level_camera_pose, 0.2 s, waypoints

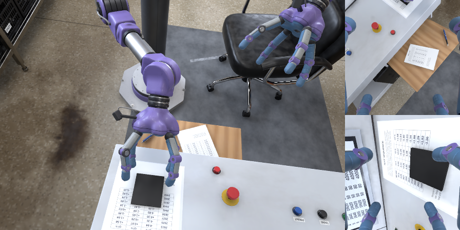R -8 665 183, -9 54 -83, 74 59 31, 138, tips 0 -79 179, 79 0 179, 0 79 179, -79 0 179. L 355 532 486, -46 67 -59, -89 -30 35, 195, tips 0 110 179, 110 0 179, 0 -110 179, -110 0 179. Camera 999, 7 87 48, 100 -8 0
R498666296491554417574559531138t500500500i500500500m500500500r500500500 L589633372454567441411470535195t500500500i500500500m500500500r500500500

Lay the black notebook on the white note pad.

R498667294491554417574559531139
